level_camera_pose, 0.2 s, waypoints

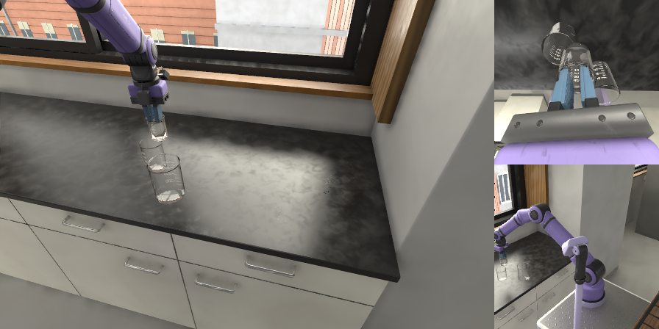R -281 383 744, 0 100 0, 100 0 -5, 14. Camera 578, 0 61 79, 100 0 0
R430596436500600500600500495014

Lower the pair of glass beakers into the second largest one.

R424596437500600500600500495021
